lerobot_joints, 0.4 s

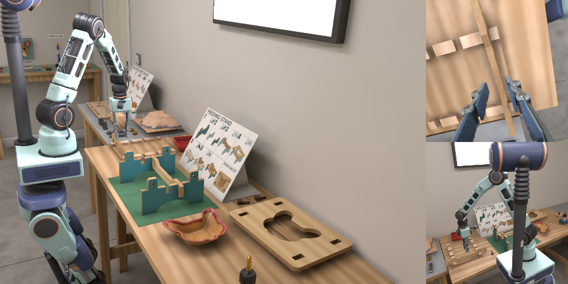R joints -25 25 20 117 -13 40 -38, 347 287 109, 1 0 -100, -100 -3 -1, 36. Torso joints 405. Base. Camera -100 -1533 768, 43 83 -35, 89 -45 4
{"j1.pos": -25.4, "j2.pos": 24.9, "j3.pos": 19.9, "j4.pos": 116.6, "j5.pos": -13.0, "j6.pos": 40.2, "j7.pos": -37.9, "grip.pos": 26, "t1.pos": 405.4, "forward.pos": 0.0, "left.pos": 0.0, "turn_left.pos": 0.0}

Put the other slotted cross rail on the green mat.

{"j1.pos": -27.8, "j2.pos": 31.4, "j3.pos": 17.2, "j4.pos": 117.6, "j5.pos": -16.6, "j6.pos": 32.8, "j7.pos": -34.9, "grip.pos": 26, "t1.pos": 405.4, "forward.pos": 0.0, "left.pos": 0.0, "turn_left.pos": 0.0}
